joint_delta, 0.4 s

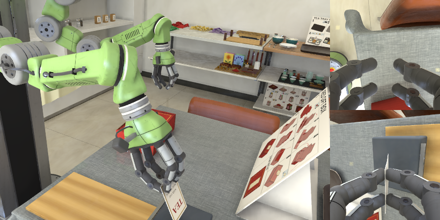R joints 7 36 38 33 156 93 -35, 776 -265 178, 50 0 -87, -87 -1 -50, 0, tips 19 -4 146, 18 7 145, -18 7 145, -18 -5 145. L joints 28 -27 80 66 131 139 -84, 448 372 125, 17 2 -98, 98 -7 17, 19, tips 18 18 147, 18 -18 146, -18 -18 147, -18 17 146. Torso joints 650. Base. Camera 961 -690 551, -39 82 -42, 89 46 6

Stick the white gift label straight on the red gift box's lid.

R458361606586463544519500t500508496i500490496m500490496r500512494 L463509499488496498420501t500500500i500500500m500499500r500501500 T504 B500500500
